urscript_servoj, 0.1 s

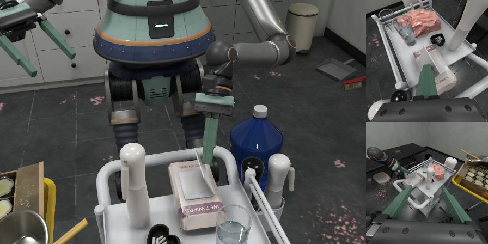R joints 5 57 25 130 -92 73 -7, 427 -271 298, 67 55 -50, 63 -78 -1, 80. L joints 48 18 -55 96 -152 74 33, 563 19 99, 61 -28 -74, -43 -90 0, 0. Torso joints 328. Camera 1121 -163 628, -78 18 -59, 22 97 0
servoj([0.0887, 0.9992, 0.4397, 2.2671, -1.5976, 1.2776, -0.1165]) # right
rq_move(0) # right
servoj([0.8394, 0.3185, -0.9591, 1.6841, -2.6571, 1.2851, 0.5741]) # left
rq_move(255) # left
set_torso([0.328])

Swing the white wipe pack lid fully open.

servoj([0.0885, 0.9989, 0.4401, 2.2666, -1.5969, 1.2777, -0.1174]) # right
servoj([0.8704, 0.2478, -0.9734, 1.5771, -2.6709, 1.2529, 0.5631]) # left
